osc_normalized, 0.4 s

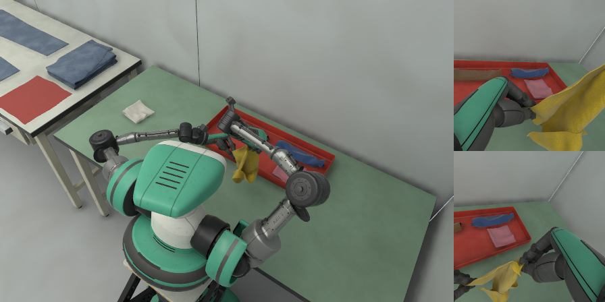R 431 -34 334, 15 15 -98, 65 -76 -2, 0, tips 14 40 125, 24 48 125, 6 49 126, -10 43 56, -22 42 51. L 461 66 190, -6 -79 -61, -100 7 1, 0, tips 13 -45 125, 25 -49 125, 6 -52 125, -10 -43 56, -22 -42 51. Base. Camera -324 -413 1274, 55 36 -76, 57 -82 3

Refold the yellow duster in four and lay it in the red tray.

[0.003, -0.042, -0.030, 0.015, -0.003, 0.269, 1.00, 0.000, 0.000, 0.000, 0.000, 0.000, 0.000, 0.000, 0.000, 0.000, 0.000, 0.000, 0.000, 0.000, 0.000, 0.000, -0.062, 0.095, 0.073, 0.169, 0.003, 0.009, 1.00, 0.000, 0.000, 0.000, 0.000, 0.000, 0.000, 0.000, 0.000, 0.000, 0.000, 0.000, 0.000, 0.000, 0.000, 0.000, 0.000, 0.000, 0.000]
